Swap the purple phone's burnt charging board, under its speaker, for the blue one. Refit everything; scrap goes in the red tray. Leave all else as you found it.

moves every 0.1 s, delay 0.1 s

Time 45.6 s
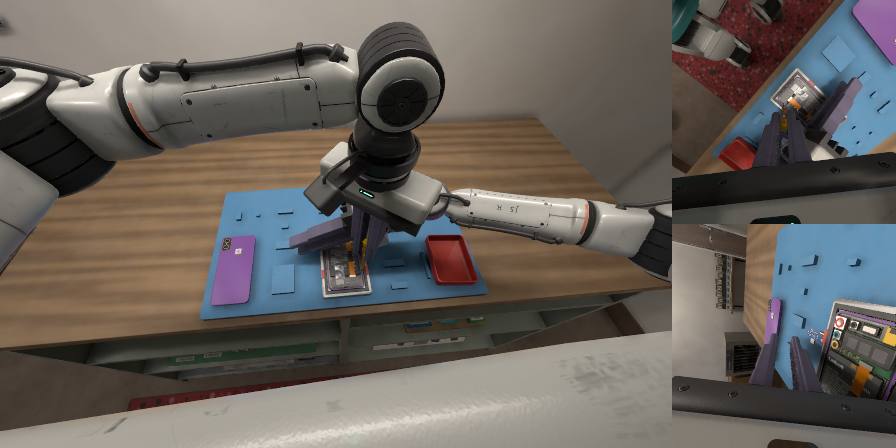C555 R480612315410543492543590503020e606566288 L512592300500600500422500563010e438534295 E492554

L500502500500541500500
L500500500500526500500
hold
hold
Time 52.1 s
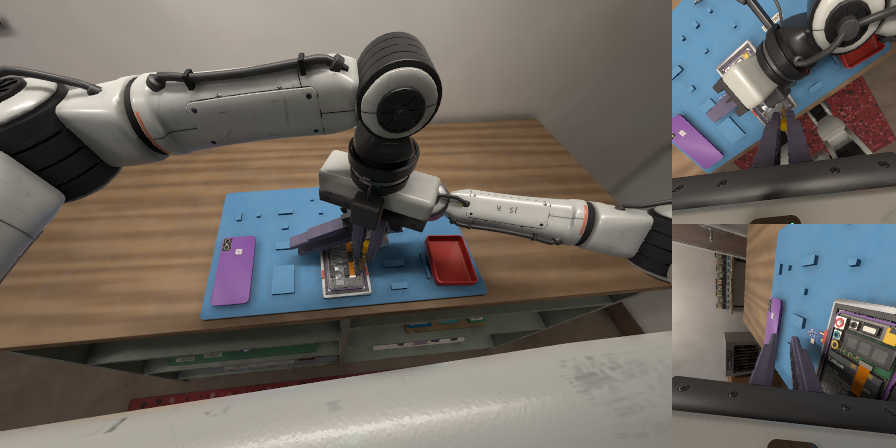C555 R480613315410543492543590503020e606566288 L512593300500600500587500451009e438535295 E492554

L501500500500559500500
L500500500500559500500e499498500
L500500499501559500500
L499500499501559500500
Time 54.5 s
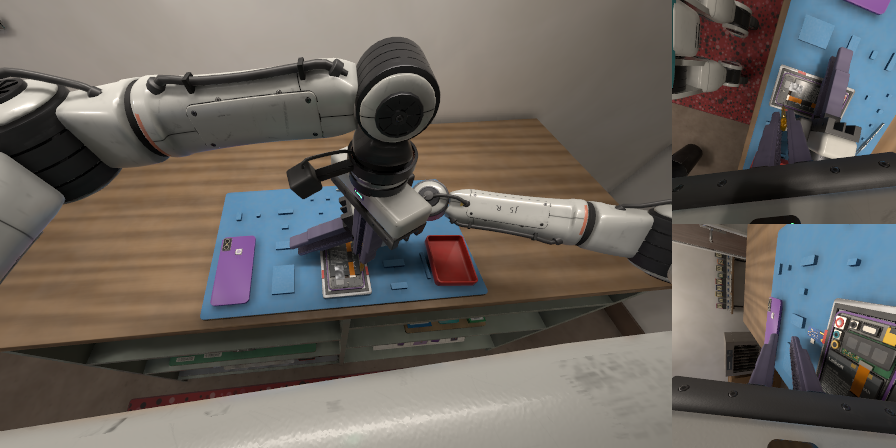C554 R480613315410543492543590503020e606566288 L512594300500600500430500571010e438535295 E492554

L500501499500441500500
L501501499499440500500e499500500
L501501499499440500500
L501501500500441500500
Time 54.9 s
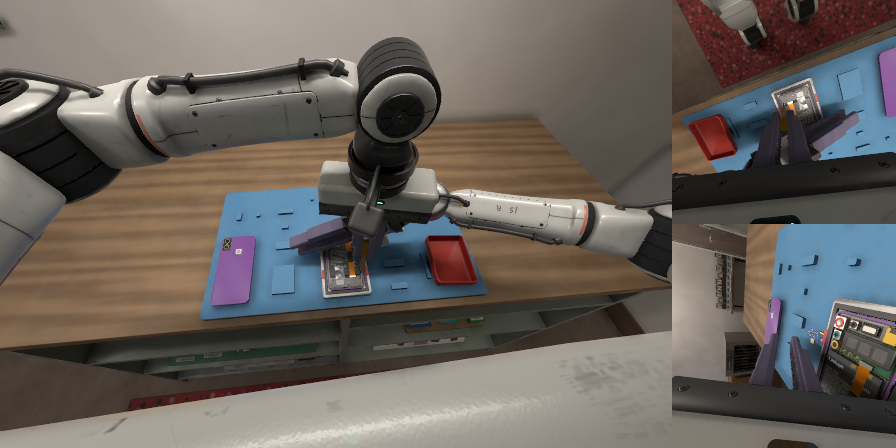C554 R480612315410543492543590503020e606566288 L512594300500600500400500501010e438535295 E492554

L501501500500441500500
L501501500500440500500e500500500
L501501500500440500500
L501501500500440500500
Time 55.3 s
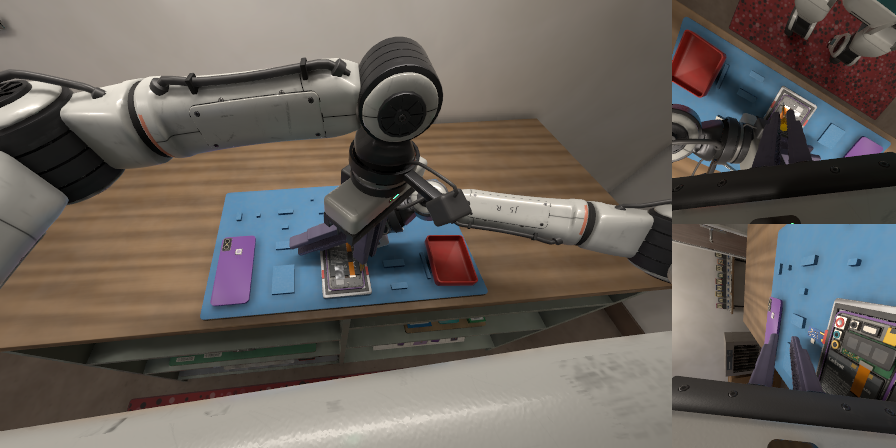C555 R480612315410543492543590503020e606566288 L512594300499600500437500422010e438536295 E492554

L501501501500441499500
L501501501500441499500e499500500
L500501500500441500500
L500501500500441500500
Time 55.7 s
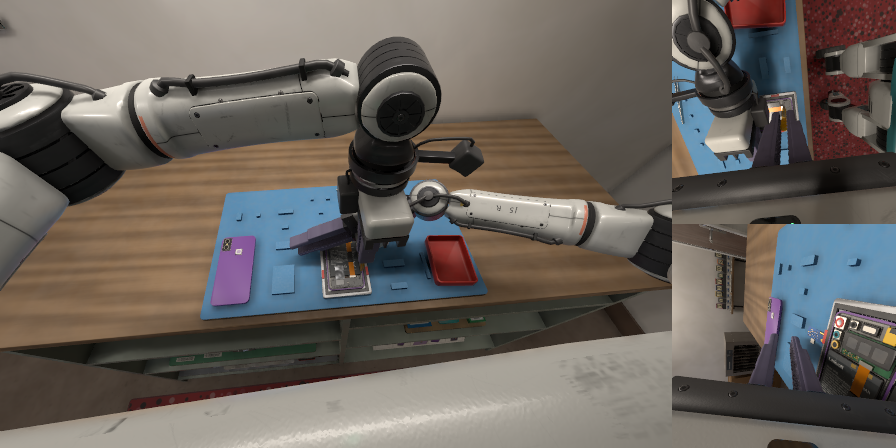C554 R480613315410543492543590503020e606566288 L512594300500600500521500402010e438536295 E492554

L500501500500440500500
L500501500499440500500e499500500
L500501500499441500500
L500501500500441500500
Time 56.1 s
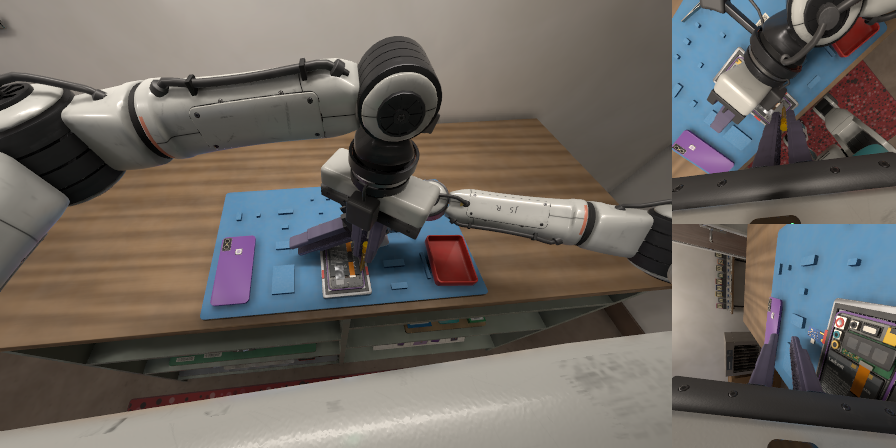C555 R480612315410543492543590503020e606566288 L512594300500600500590500456010e438536295 E492554

L500501500500441500500
L500501500500441499500
L500501500500440499500e499499500
L500501499500440500500
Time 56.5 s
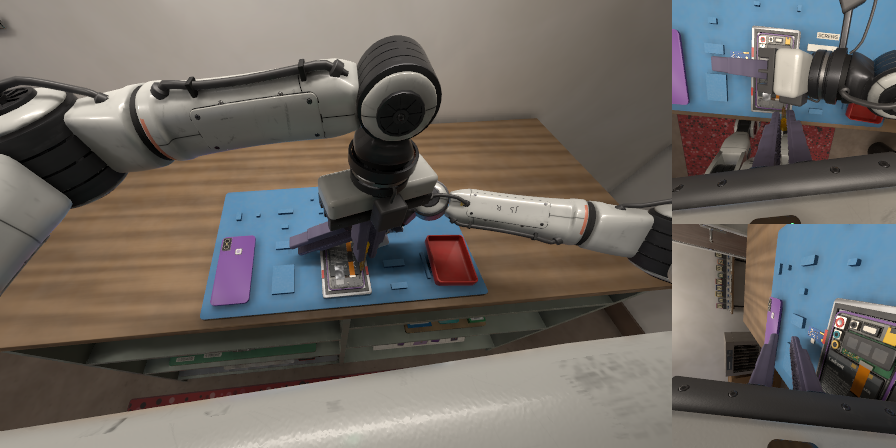C555 R480612315410543492543590503020e606566288 L512594301500600500590500543010e438537295 E492554

L500501499500445500500
L500501500500466499500
L500501500500488499500
hold
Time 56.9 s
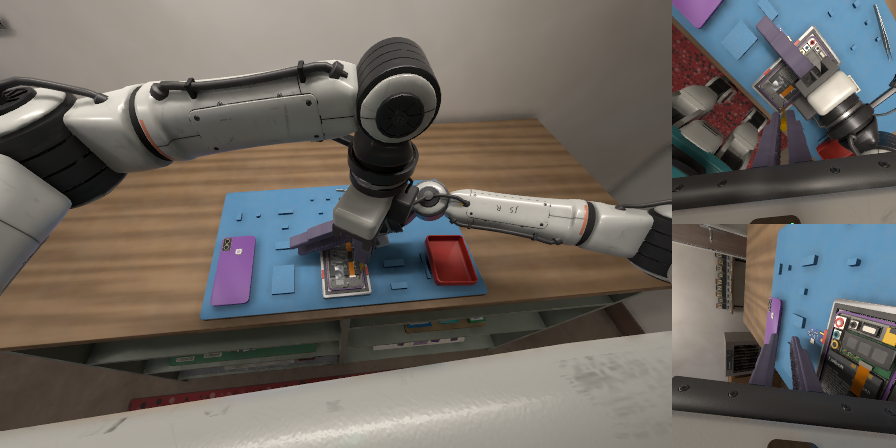C554 R480613315410543492543590503020e606566288 L512594300500600500547500588010e438537295 E492554

hold
hold
L500499500
L499497501500505500500
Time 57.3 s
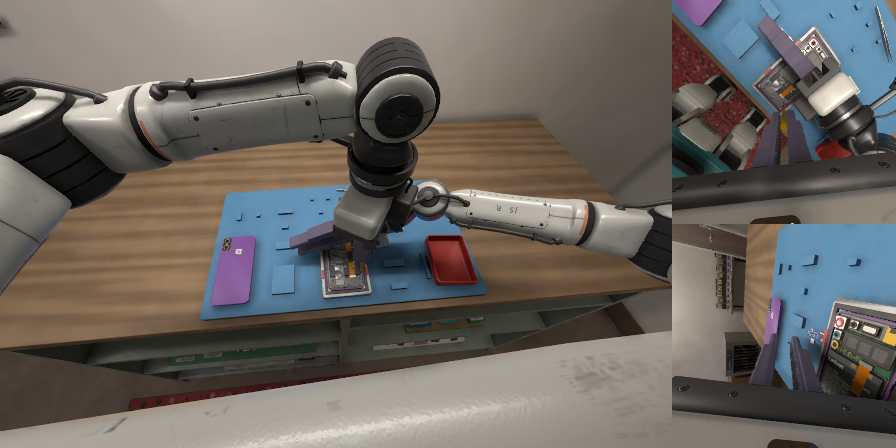C554 R480613315410543492543590503020e606566288 L512594300500600501546499589010e438537295 E492554

L500497501500525500500
L500499500500547500500
L501500500500557500500
L501500500500559500500
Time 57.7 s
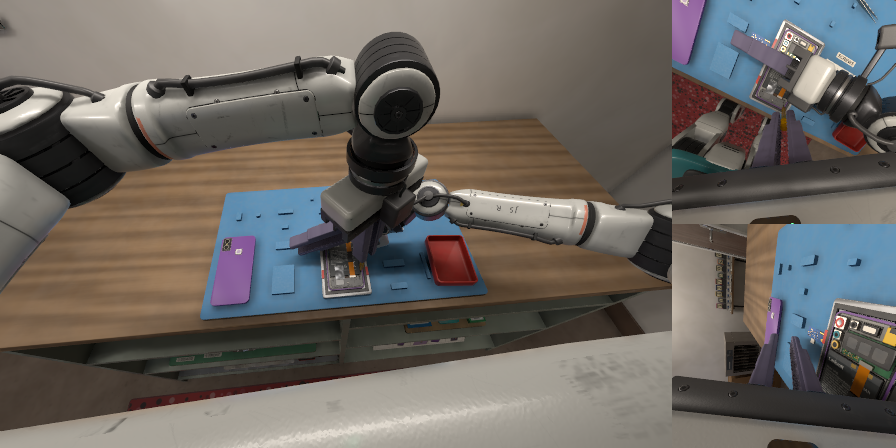C555 R480612315410543492543590503020e606566288 L512593300500600500582499557010e438537295 E492554

L501500500500560500500e500497500
L500500500500560501500
L500500500500559500500
L501500499500559500500
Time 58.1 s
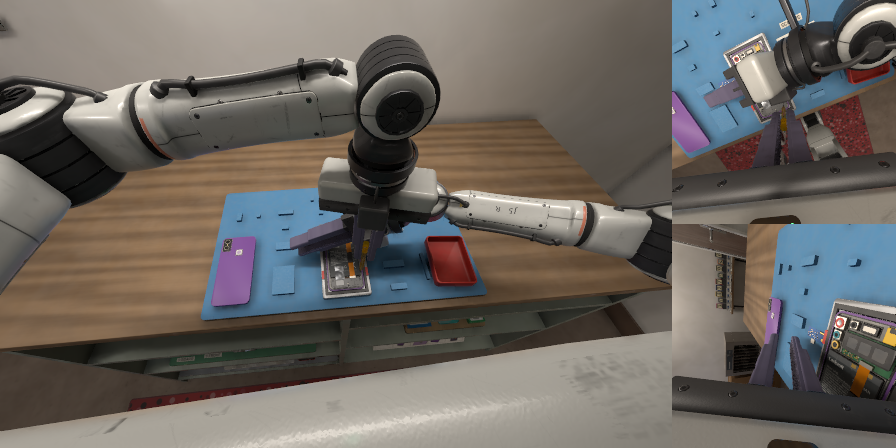C554 R480613315410543492543590503020e606566288 L512594301500600500596500471010e438537295 E492554

L500500499501559500500
L500500499501559500500
L500500499500559500500
L500500500500560500500e499497500
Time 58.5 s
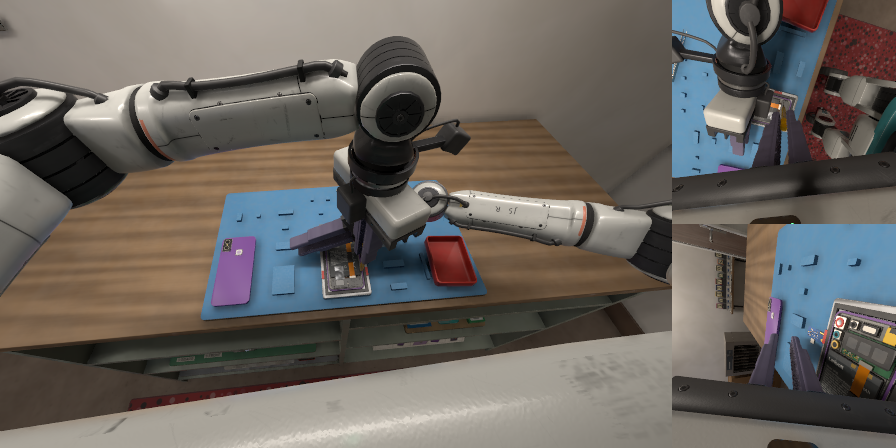C554 R480613315410543492543590503020e606566288 L512594300500600500538500407010e438537295 E492554

L500500500500560500500
L500500500500559500500
L499500499500559500500
L499500500501559500500
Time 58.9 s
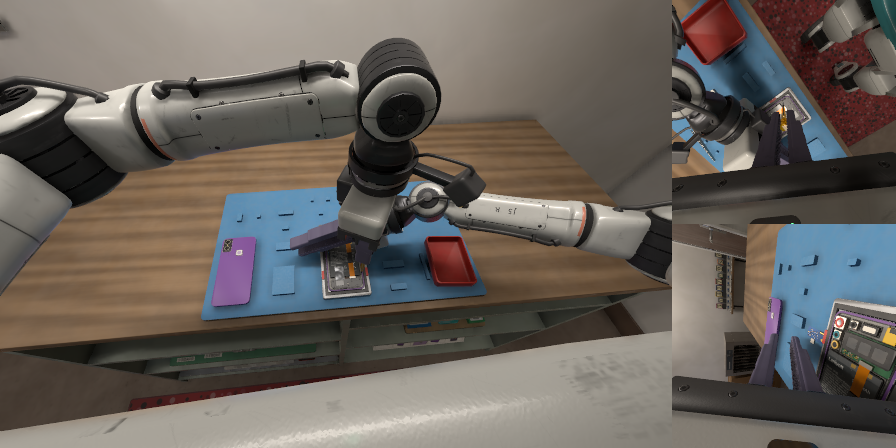C555 R480614315410543492543590503020e606566288 L512594300500600499451499413010e438537295 E492554

L499500500501559500500
L500500500500560500500
L500500500500560500500
L500500501500559500500e499495501
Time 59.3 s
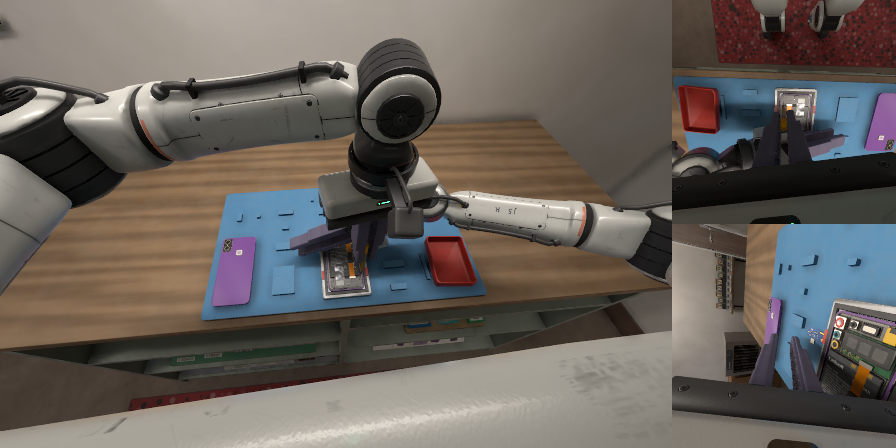C555 R480613315410543492543590503020e606566288 L512594300500600500401500485010e438537295 E492554

L499500501500559500500
L499499501500559500500
L500499500500559500500
L500501500500555500500
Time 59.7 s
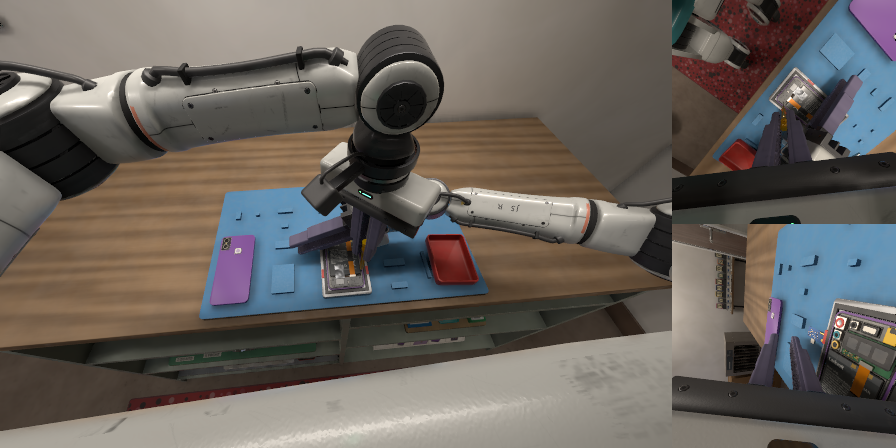C555 R480612315410543492543590503020e606565288 L512592300500600500426500567010e438534295 E492554

L501503501500535500500
L500504501
L500503500
L500501500500500500500
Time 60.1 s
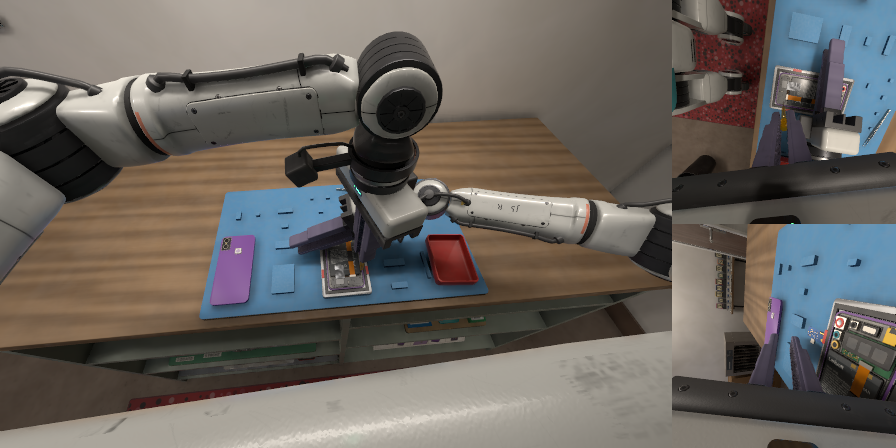C555 R480612315410543492543590503020e606565288 L512593300500600500460500592010e438535295 E492554

hold
hold
L500501499500475500500
L500501499500450500500e500497500
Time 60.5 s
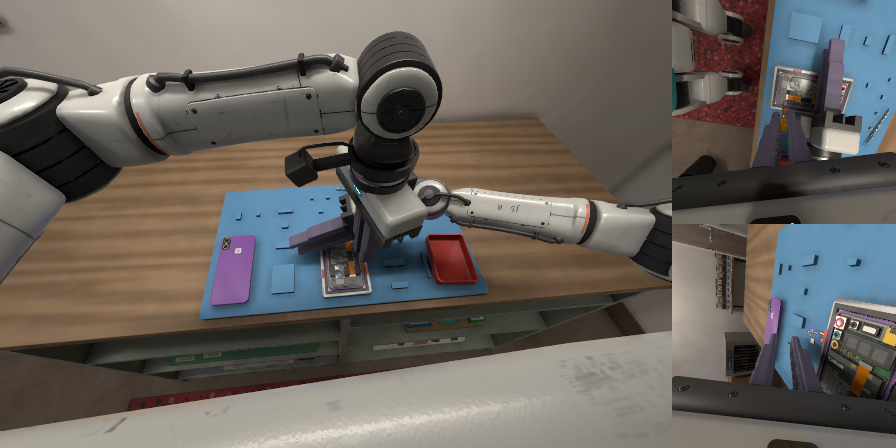C555 R480612315410543492543590503020e606565288 L512593300500600500456500590010e438535295 E492554

L500501499500441500500
L500501499500440500500
L500501499500441500500
L501501499500441499500
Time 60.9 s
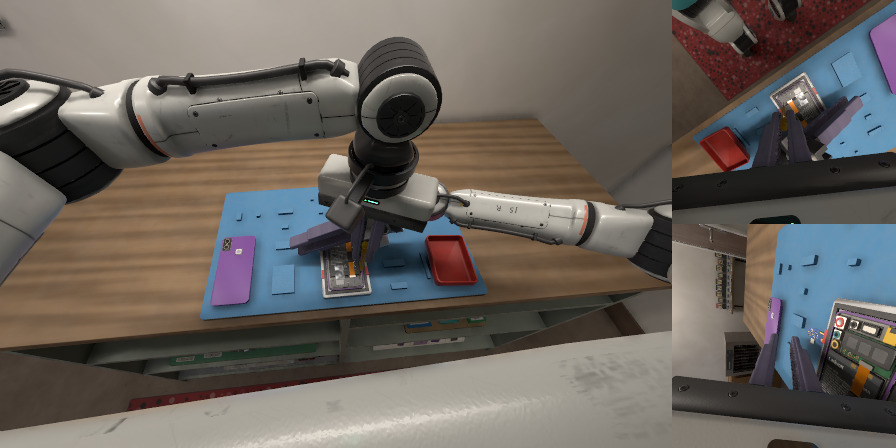C554 R480612315410543492543590503020e606566288 L512594300499600500403499523010e438535295 E492554

L501501500500441499500
L501501500499441500500e500500500
L501501500499440500500
L501501500500440500500
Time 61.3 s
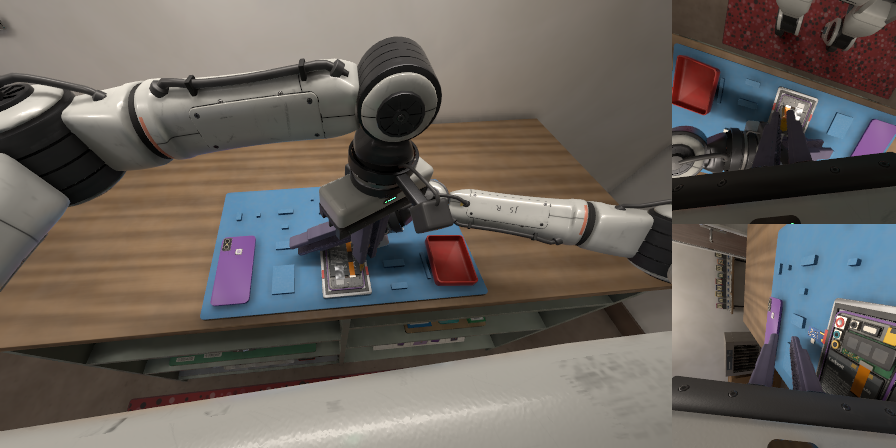C554 R480612315410543492543590503020e606566288 L512594300500600500421500438010e438536295 E492554

L501501500500441500500
L501501500500441500500
L501501500500441500500e499499500
L501501500500441500500
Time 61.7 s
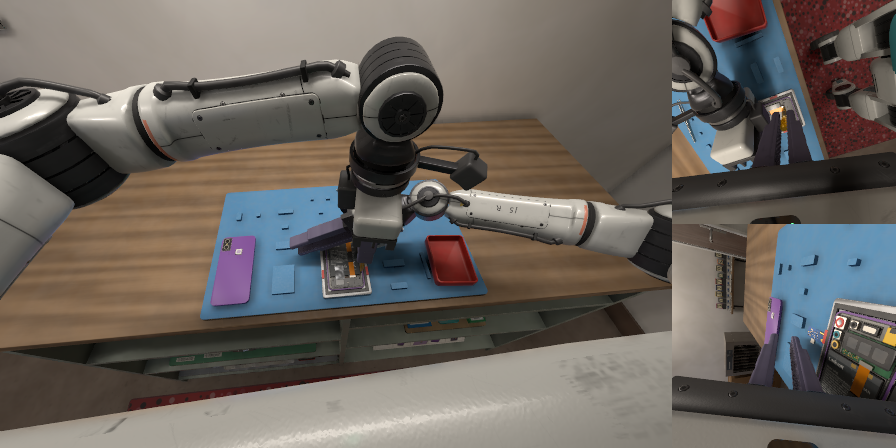C554 R480613315410543492543590503020e606566288 L512594300500600500499500400010e438537295 E492554

L500501501500441500500
L500501501500441499500
L500501501500440499500
L500501500500440500500e499500500
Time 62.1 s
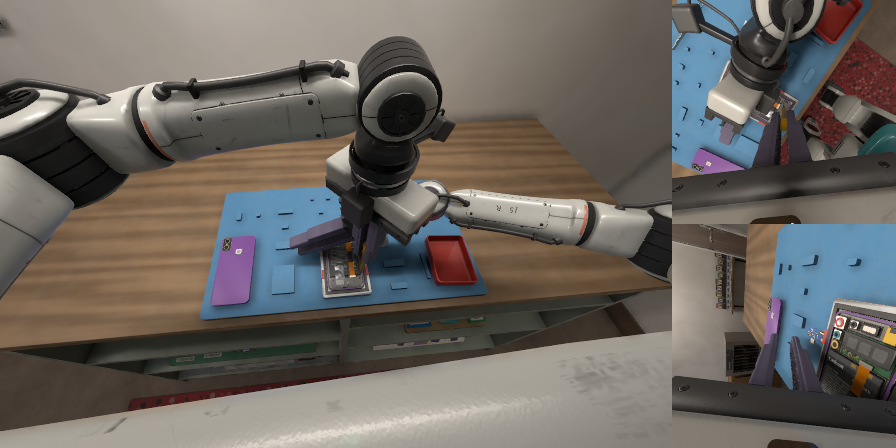C554 R480612315410543492543590503020e606566288 L512594300500600500578500437010e438537295 E492554

L500501500500441500500
L500501500500441500500
L499501500499441499500
L500501500499441499500
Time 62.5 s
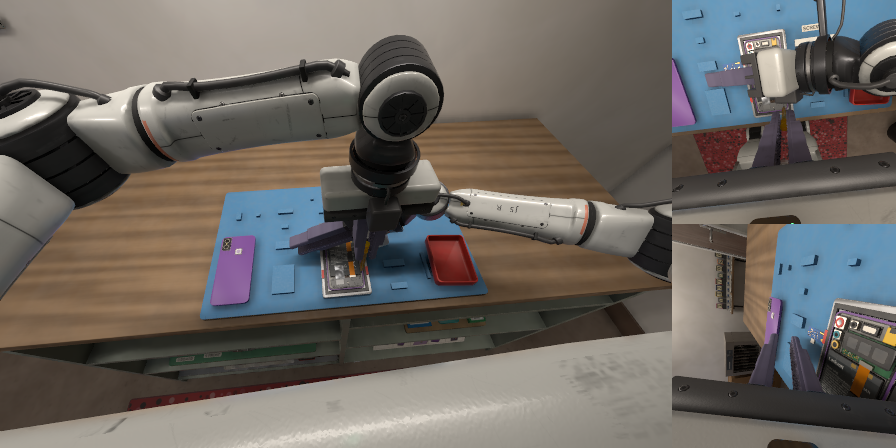C554 R480612315410543492543590503020e606566288 L512594301500600501598500522010e438537295 E492554

L500501500500441500500e500500500
L500501500500445500500
L500501500500465500500
hold
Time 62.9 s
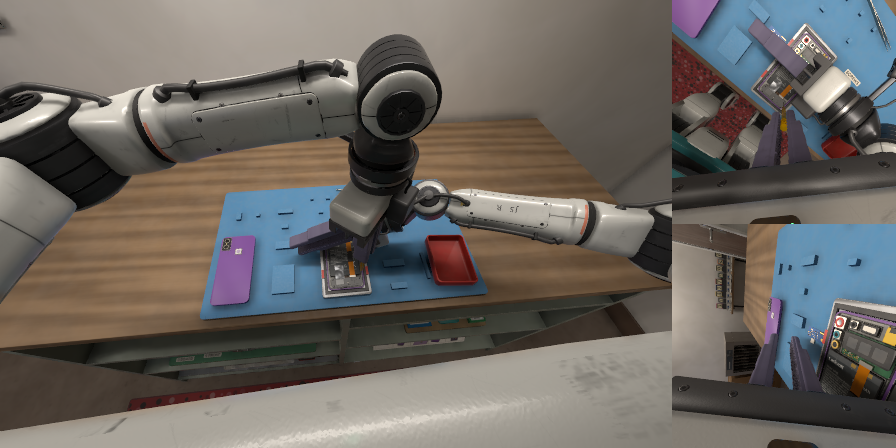C554 R480612315410543492543590503020e606566288 L512594301500600500550500586010e438538295 E492554

hold
hold
hold
hold
L500499500
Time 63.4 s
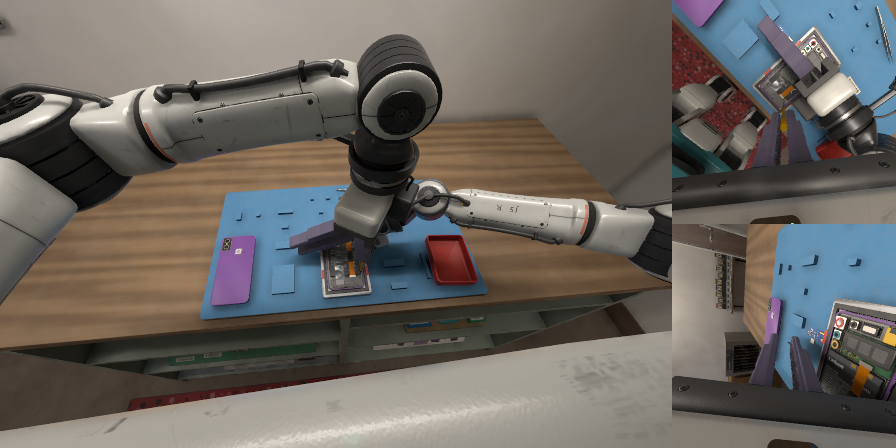C554 R480612315410543492543590503020e606566288 L512594301500600500546500589010e438538295 E492554

L499497500500504499500
L499497500500525500500
L500499500500548500500
L501500501500557500500
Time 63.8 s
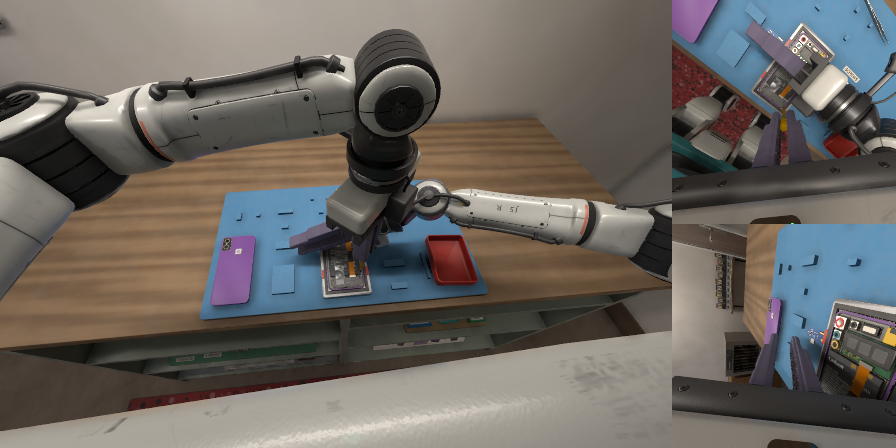C555 R480612315410543492543590503020e606566288 L512593300500600500568500574010e438538295 E492554

L501500501500559500500
L501500500500559500500e499496500
L501500499500559500500
L501500500500560500500
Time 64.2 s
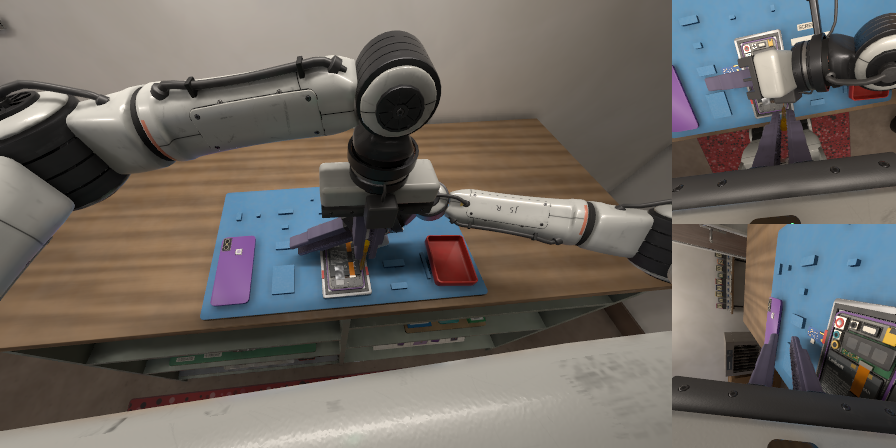C555 R480613315410543492543590503020e606566288 L512593301500600500600500494010e438538295 E492554

L501500500500560500500
L500500499500559500500
L500500499501559500500
L500500499501559500500e498497500
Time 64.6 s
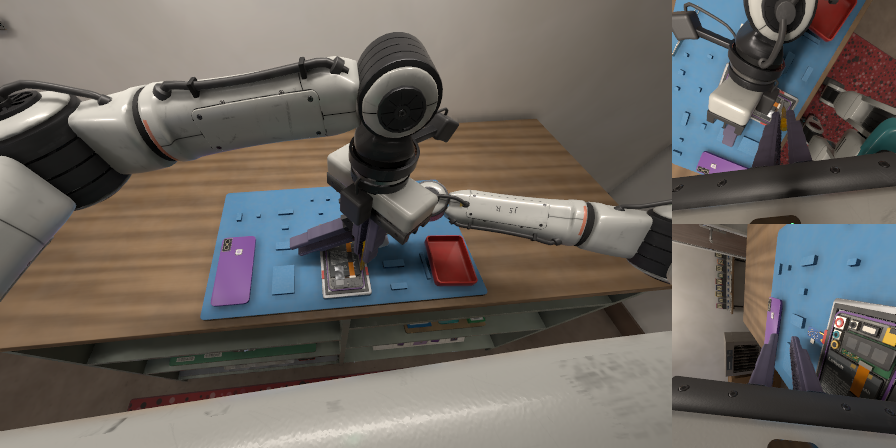C555 R480613315410543492543590503020e606566288 L512594300500600500557500418010e438538295 E492554

L500500499500559500500
L500500499500560500500
L500500500500560500500
L500500500500559500500
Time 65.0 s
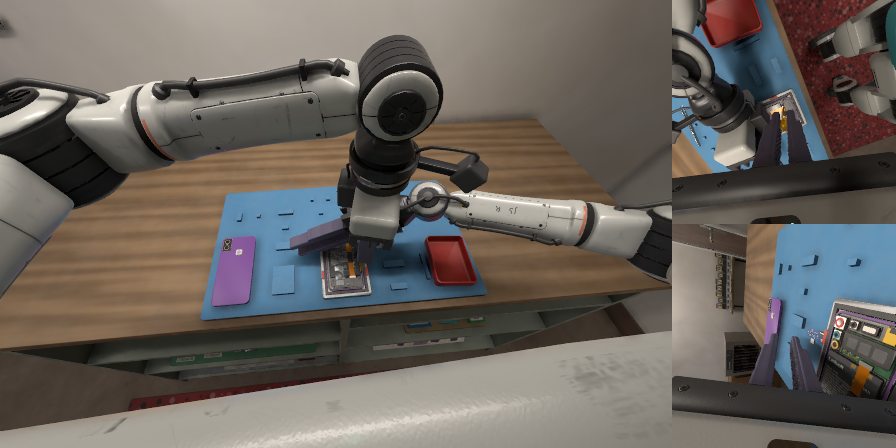C555 R480613315410543492543590503020e606566288 L512594300500600500471500404010e438537295 E492554

L500500499500559500500
L499500499500559500500e498497500
L499500500500559500500
L499500500500559500500
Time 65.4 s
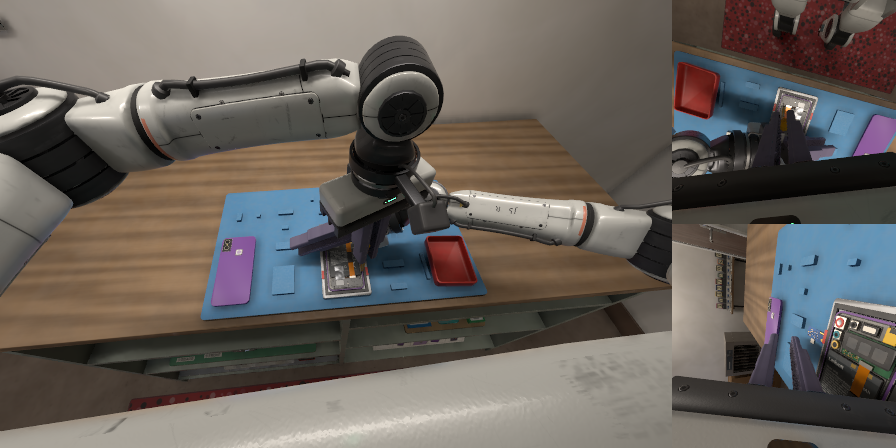C555 R480613315410543492543590503020e606566288 L512594300500600500407499462010e438537295 E492554

L499500500500560500500
L499499501500560500500
L500500501500559500500
L500500501500559499500
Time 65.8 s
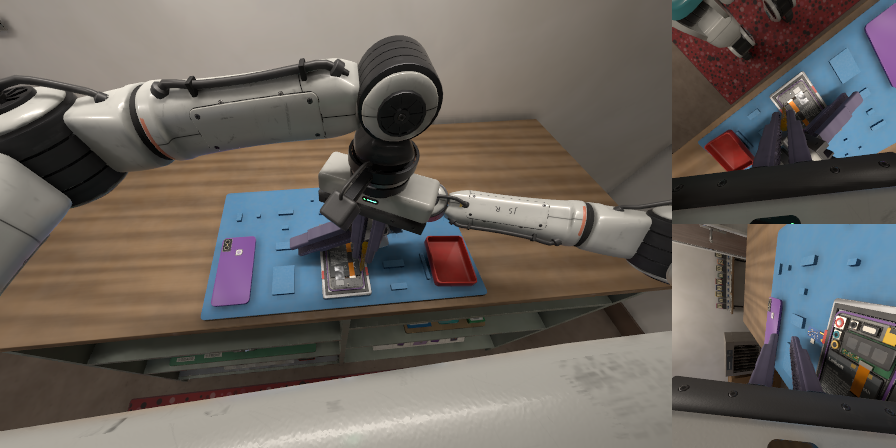C555 R480613315410543492543590503020e606566288 L512594300499600500413499550010e438537295 E492554

L500500500500555499500e497498500
L499502500500534500500
L500504500500512500500
L500503501500502500500
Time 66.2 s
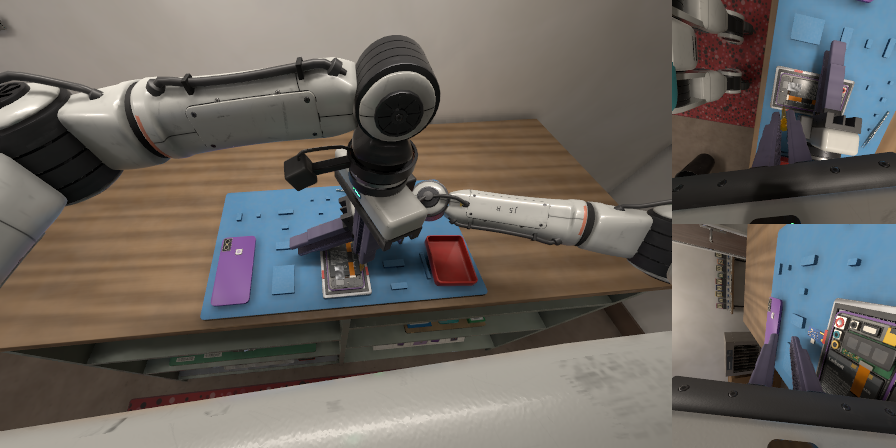C555 R480613315410543492543590503020e606566288 L512594300500600500460500591010e438536295 E492554

hold
L500501500
hold
hold
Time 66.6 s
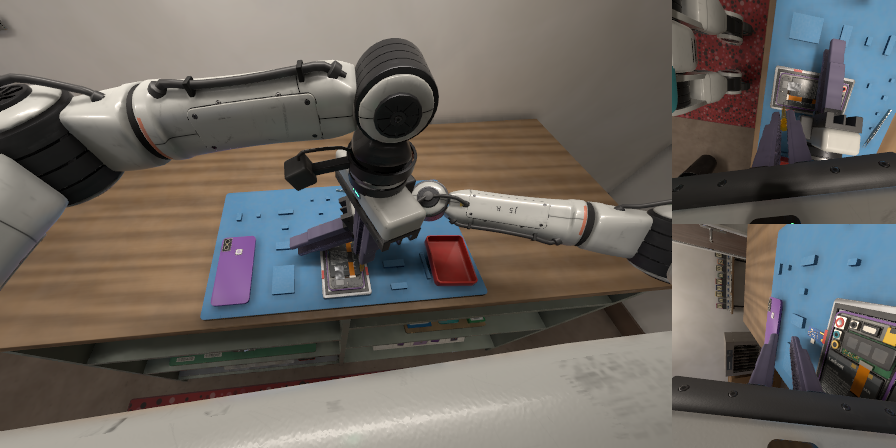C555 R480613315410543492543590503020e606566288 L512594300500600500460500592010e437536295 E492554

hold
L500499500
L500497500
hold
